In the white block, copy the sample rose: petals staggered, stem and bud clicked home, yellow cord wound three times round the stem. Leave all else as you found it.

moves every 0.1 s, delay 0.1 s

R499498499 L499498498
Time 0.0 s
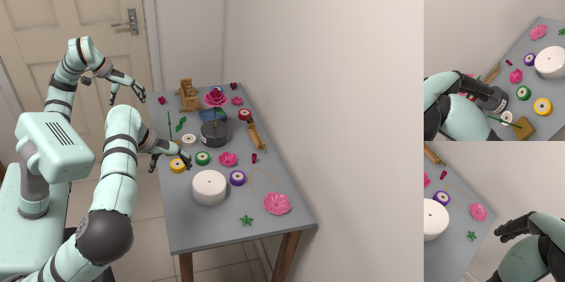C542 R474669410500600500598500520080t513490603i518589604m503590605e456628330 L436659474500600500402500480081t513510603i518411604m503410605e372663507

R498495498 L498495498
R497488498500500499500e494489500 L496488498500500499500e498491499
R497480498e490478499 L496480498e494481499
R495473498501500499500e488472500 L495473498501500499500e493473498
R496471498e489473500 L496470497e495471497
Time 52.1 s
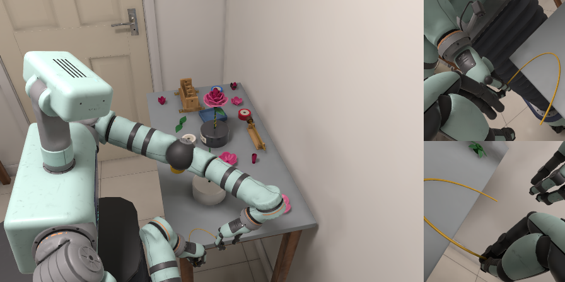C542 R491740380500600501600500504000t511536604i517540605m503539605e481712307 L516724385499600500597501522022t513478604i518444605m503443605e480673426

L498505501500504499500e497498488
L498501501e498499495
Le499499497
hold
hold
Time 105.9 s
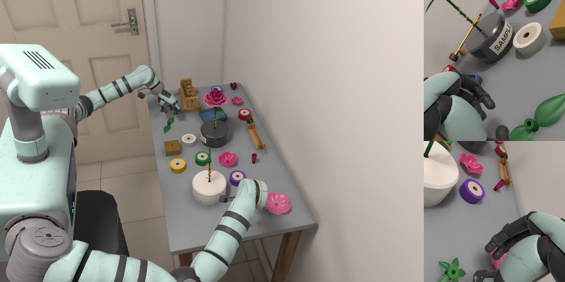C542 R534718416500600500533500594024t512521604i517558605m504558605e487685334 L459727547500600500402500522014t514480591i514441592m505463562e376696518

L492528489e496521487
L494528492
L498521496
L500510498
hold
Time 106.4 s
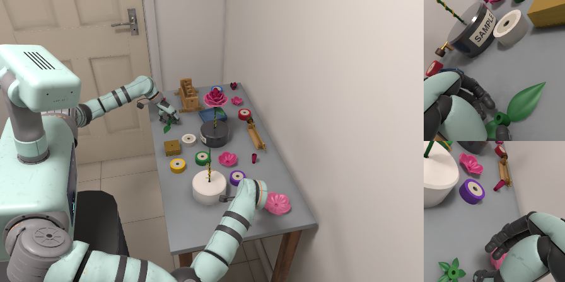C542 R534718416500600500533500594024t512521604i517558605m504558605e487685334 L457739545500600500402500522014t514480591i514441592m505463562e375704513

hold
L499498499t501497500i500503500
Lt500495500i500505500
Li500505500
Lt500497500i500505500
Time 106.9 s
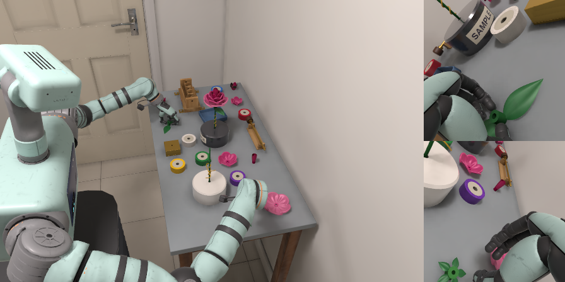C542 R534718416500600500533500594024t512521604i517558605m504558605e487685334 L457740545500600500402500522009t514476591i515445592m505463562e375704513

Li501505500
Lt501499500i501505500
Lt500498500i500505500
Lt500497500i500505500
Lt500500499i500501499
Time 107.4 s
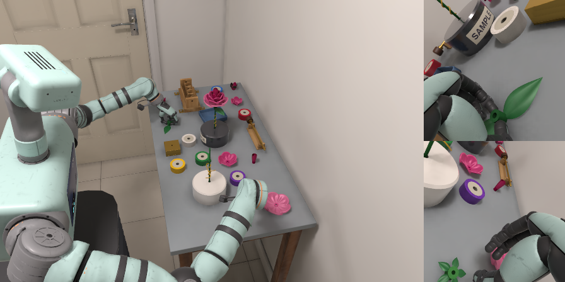C542 R534718416500600500533500594024t512521604i517558605m504558605e487685334 L458740545500600500402500522004t514474591i515451592m505463562e375704513

Lt500499498i500501498m500500498
Lt501497498i501504498m500500497
Li501504499
Lm500500497
Lt500497499
